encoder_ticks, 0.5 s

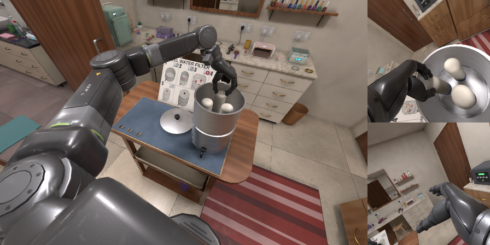R joints 13 50 70 139 -98 91 -104, 281 -369 1372, 75 60 -30, 67 -67 32, 96, tips 15 -12 123, 21 106 124, 4 106 125, -13 107 122, -28 104 102. L joints 91 36 -82 71 107 -68 -34, 573 171 1111, 0 0 -100, -40 92 0, 30, tips 15 -25 124, 24 -69 125, 6 -71 125, -10 -42 59, -21 -40 54. Torso joints 378. Base. Head 30 48. Camera 59 72 1470, 58 32 -75, 50 -87 2
2191,2618,2849,3627,930,3085,863,96,15,-12,123,21,106,124,4,106,125,-13,107,122,-28,104,102,3084,2455,1115,2856,3260,1279,1659,30,15,-25,124,24,-69,125,6,-71,125,-10,-42,59,-21,-40,54,378,0,0,2048,2388,2595

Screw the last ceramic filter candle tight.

2192,2621,2848,3628,930,3085,866,96,15,-12,123,21,106,124,4,106,125,-13,107,122,-28,104,102,3073,2254,1207,2461,3339,919,1068,15,15,-31,123,23,-67,125,6,-68,124,-10,-41,59,-21,-40,53,378,0,0,2048,2388,2595
